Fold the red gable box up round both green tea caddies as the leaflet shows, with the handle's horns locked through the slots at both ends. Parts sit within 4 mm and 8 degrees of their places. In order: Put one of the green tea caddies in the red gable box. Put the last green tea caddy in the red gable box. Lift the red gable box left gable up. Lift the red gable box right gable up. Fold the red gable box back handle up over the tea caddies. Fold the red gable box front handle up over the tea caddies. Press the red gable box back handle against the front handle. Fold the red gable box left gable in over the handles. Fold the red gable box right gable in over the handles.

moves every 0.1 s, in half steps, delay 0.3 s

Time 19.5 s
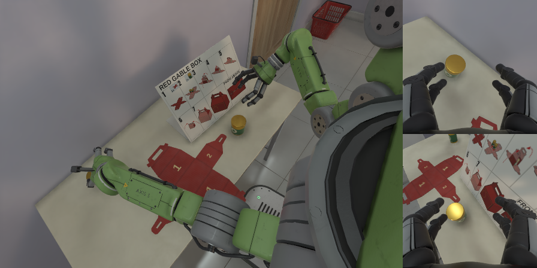C558 R528656389432569474471507595095t518444647i518555647m482555647r482445647e584625329 L388661317435566538520467592095t518556646i518445646m482445646r482555646e500605262

R513548485509472495500 L491538489474508500500
R509526493504484496500e497512506 L497520494
L500506496496500500500
R502500498
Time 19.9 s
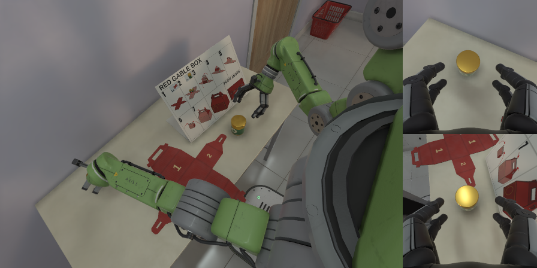C558 R532670382450577460438500578095t518444647i518555647m482555647r482445647e583626332 L384671313440577523532496595095t518556646i518445646m482445646r482555646e491603267

hold
hold
hold
R491512491t500507500i500496500m500496500r500504500 L492512503t500493500i500506500m500506500r500494500
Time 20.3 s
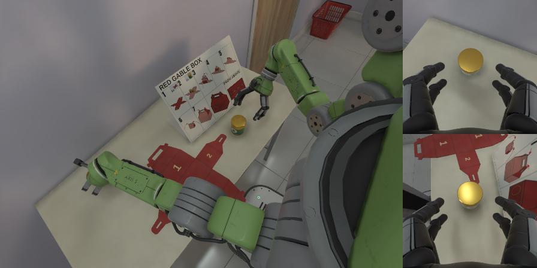C558 R533673381453578459434500575095t518444647i518555647m482555647r482445647e583628333 L384672313441578520533500595095t518556646i518445646m482445646r482555646e489603268

R481526484 L481526508
R476536478i500496500m500496500r500504500 L471536511t500497500i500501500m500501500r500499500
R472540475t500498500i500499500m500499500r500501500 L467540513t500491500i500514500m500514500r500486500
R474540476t500507500i500485500m500485500r500515500 L469540511t500502500i500502500m500502500r500498500
